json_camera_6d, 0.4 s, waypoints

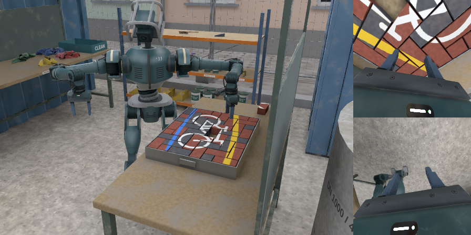R -496 -23 1608, 0 91 42, -100 4 -8, 68. L 294 -20 1710, 0 91 41, -13 -40 91, 68. Base. Camera 811, 0 -91 -41
{"right": {"position": [-0.496, -0.023, 1.608], "rotation": [0.093, 0.415, -0.905, -0.996, 0.041, -0.083], "gripper": 0.068}, "left": {"position": [0.294, -0.020, 1.710], "rotation": [-0.992, 0.056, -0.117, -0.130, -0.403, 0.906], "gripper": 0.068}, "base": [0.000, 0.000, 0.000]}

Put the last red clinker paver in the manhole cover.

{"right": {"position": [-0.496, -0.023, 1.607], "rotation": [0.093, 0.415, -0.905, -0.996, 0.041, -0.083], "gripper": 0.068}, "left": {"position": [0.395, -0.067, 1.811], "rotation": [-0.868, 0.208, -0.452, -0.497, -0.352, 0.793], "gripper": 0.068}, "base": [0.000, 0.000, 0.000]}
